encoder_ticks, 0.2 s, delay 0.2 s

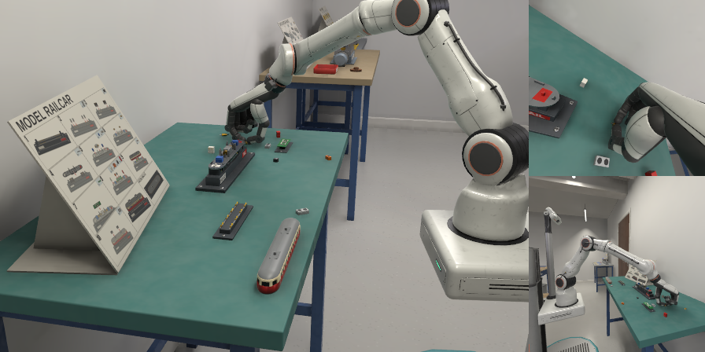R joints 42 32 85 15 35 -46, 640 -440 -1, 0 -1 -100, 93 -38 0, 0, tips 24 54 155, 26 77 157, 9 62 105, -14 57 94, -31 56 85. Torso joints 397. Base. Camera 486 1193 485, 6 -94 -34, -100 -6 0
2530,2410,3010,2217,2447,1521,0,24,54,155,26,77,157,9,62,105,-14,57,94,-31,56,85,397,0,0,2048

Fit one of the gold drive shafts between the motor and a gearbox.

2529,2406,3008,2210,2453,1525,0,25,57,153,27,75,155,9,61,97,-14,57,87,-29,57,79,397,0,0,2048
